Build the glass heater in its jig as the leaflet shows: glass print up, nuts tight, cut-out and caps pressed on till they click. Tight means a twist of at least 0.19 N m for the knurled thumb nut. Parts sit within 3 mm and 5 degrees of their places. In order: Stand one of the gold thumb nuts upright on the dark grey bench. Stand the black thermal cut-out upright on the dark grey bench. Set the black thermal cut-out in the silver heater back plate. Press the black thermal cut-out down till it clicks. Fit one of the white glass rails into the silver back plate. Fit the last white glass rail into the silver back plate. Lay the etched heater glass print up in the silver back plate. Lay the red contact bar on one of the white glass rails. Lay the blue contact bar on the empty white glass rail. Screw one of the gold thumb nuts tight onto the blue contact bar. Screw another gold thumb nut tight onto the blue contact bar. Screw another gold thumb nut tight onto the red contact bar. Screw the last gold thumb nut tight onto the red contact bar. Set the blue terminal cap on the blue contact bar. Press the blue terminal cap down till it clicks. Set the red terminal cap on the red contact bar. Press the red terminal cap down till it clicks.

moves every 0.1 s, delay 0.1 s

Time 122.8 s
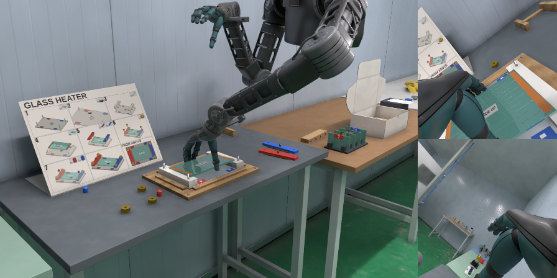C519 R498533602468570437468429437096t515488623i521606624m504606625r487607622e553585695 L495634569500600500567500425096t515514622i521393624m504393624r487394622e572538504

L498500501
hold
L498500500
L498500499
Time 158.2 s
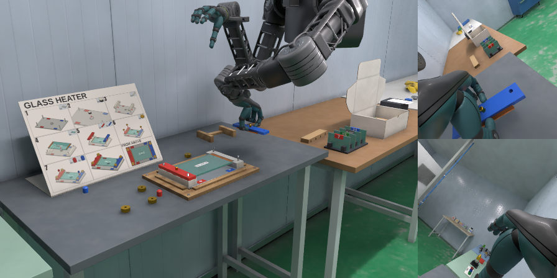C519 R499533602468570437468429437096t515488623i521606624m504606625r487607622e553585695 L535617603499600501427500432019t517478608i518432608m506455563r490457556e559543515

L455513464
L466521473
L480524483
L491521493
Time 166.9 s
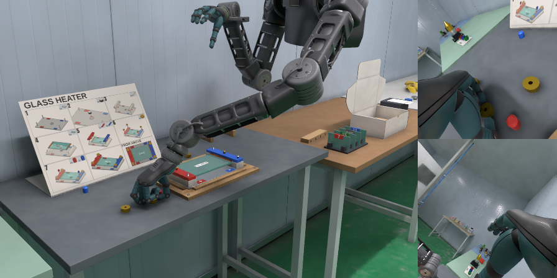C519 R499533602468570437468429437096t515488623i521606624m504606625r487607622e553585695 L458644517500600500587500550019t517477606i517429608m506456575r490460567e563559525

Lt500496501i500505500r500500499
hold
Li501505500
Lt501497500i501505500
Li501505500
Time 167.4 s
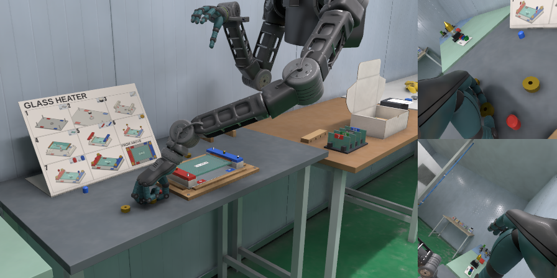C519 R499533602468571437468429437096t515488623i521606624m504606625r487607622e553585695 L458644517500600500587500550013t517473607i518434608m506456575r490460566e563559525

Lt500499500i500503500
Lt499500499i500502499m500500499
Lt500497498i501504498m500500497r500499498
Lt500495497i501505497r500500497
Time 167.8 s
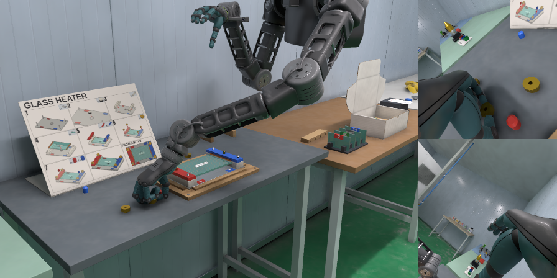C519 R499533602468571437468429437096t515488623i521606624m504606625r487607622e553585695 L458644517500600500587500550011t517473607i518436608m506457575r490460566e563559525

Lm500500497r500500497
Lt501494498i501507497m500500497r500500497
L500497500i501508497m500500497r500500497
L500493500t500495498m500500497r500500497
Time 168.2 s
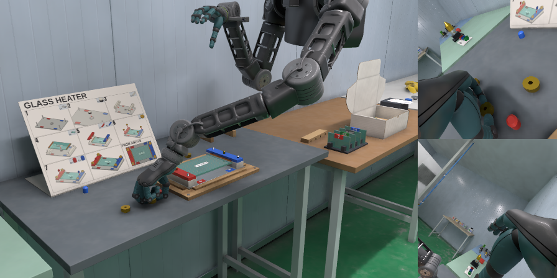C519 R499533602468571437468429437096t515488623i521606624m504606625r487607622e553585695 L458644517500600500587500550010t518471606i518436608m506456571r490460562e563559525

L500487500m500500497r500499497
L500480500500499500500e505492488
L502467503501497500500m500500497r500499497e508489483
L505456509500495500500e512488481
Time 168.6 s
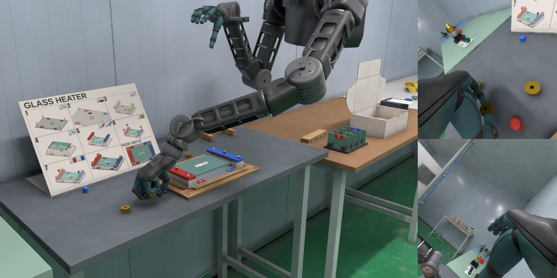C519 R499533602468571437468429437096t515488623i521606624m504606625r487607622e553585695 L458639517500600500586500550009t518471606i518436608m506456567r490459558e564557522

L513452523500492500500m500500497r500499498e515491483
L521456539500490500500e515495488
L528470552500488500500
L532485559500486500500m500499499r500499500
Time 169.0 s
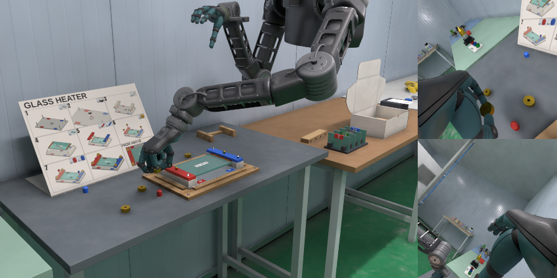C519 R498533602468570437468429437096t515488623i521606624m504606625r487607622e553585695 L463621526500600500581500559009t518471606i518436608m506456564r490458556e570554515

L535497563500485499500
L536500564500484499500
L535502564500484499500e495522525
L535502564500484500500e493522529
